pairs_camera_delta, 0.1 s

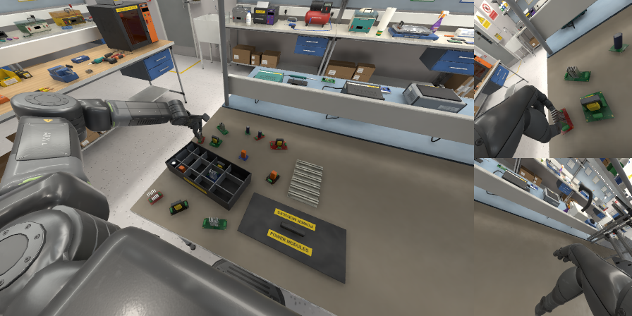R 541 78 255, 1 64 77, 79 -48 39, 96, tips 15 -12 123, 21 106 124, 4 106 125, -13 107 122, -28 104 102. L -189 -120 791, 1 63 77, -13 77 -63, 11, tips 15 -29 124, 15 -66 125, 7 -44 66, -10 -41 58, -22 -41 53. Base. Head 23 49. Camera 1422, -1 -65 -76

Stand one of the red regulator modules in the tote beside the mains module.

L: position x=+0 y=-6 z=-7 grip=-11 thumb thumb_x=+1 thumb_y=-13 thumb_z=-3 index index_x=+2 index_y=+13 index_z=-3 middle middle_x=+0 middle_y=+0 middle_z=-2 ring ring_x=+0 ring_y=+0 ring_z=-1 little little_x=+0 little_y=-1 little_z=-2 | base forward=+0 left=+0 turn_left=+0.0
